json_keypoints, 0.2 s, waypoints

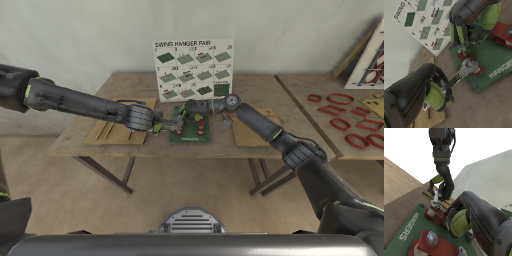R 490 44 44, 2 62 -79, 1 79 62, 0, tips 21 44 80, 17 50 125, 6 44 75, -10 40 66, -22 38 60. L 450 144 30, 6 12 -99, -100 3 -5, 4, tips 18 -33 107, 18 -58 108, 7 -45 63, -10 -43 56, -22 -42 51. Base. Head 0 50. Camera 95 -1 462, 65 0 -76, 0 -100 0
{"right": {"points": [487.7, -29.9, 138.1, 490.4, 36.2, 37.5, 490.6, 51.9, 49.8], "thumb": [20.8, 43.8, 80.3], "index": [16.7, 50.4, 125.2], "middle": [6.3, 43.5, 74.7], "ring": [-9.9, 40.2, 66.0], "little": [-22.3, 38.3, 60.0]}, "left": {"points": [443.5, 129.7, 148.5, 438.1, 144.4, 28.9, 462.3, 143.6, 30.2], "thumb": [17.6, -32.6, 106.8], "index": [18.3, -58.3, 107.8], "middle": [6.6, -45.4, 62.8], "ring": [-9.8, -42.9, 55.9], "little": [-21.7, -41.8, 51.1]}, "base": [0.0, 0.0, 0.000], "head": [-0.001, 0.871]}

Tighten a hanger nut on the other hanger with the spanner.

{"right": {"points": [487.5, -27.1, 128.8, 489.5, 37.7, 27.3, 489.6, 53.6, 39.4], "thumb": [20.8, 43.9, 80.2], "index": [15.8, 52.3, 125.2], "middle": [6.2, 43.0, 75.1], "ring": [-10.0, 40.2, 65.8], "little": [-22.3, 38.3, 59.9]}, "left": {"points": [454.6, 130.7, 150.3, 452.4, 144.7, 30.7, 472.8, 142.2, 31.8], "thumb": [19.0, -56.6, 90.7], "index": [23.3, -36.6, 91.9], "middle": [6.6, -45.2, 63.2], "ring": [-9.9, -43.2, 55.7], "little": [-21.3, -41.8, 51.1]}}
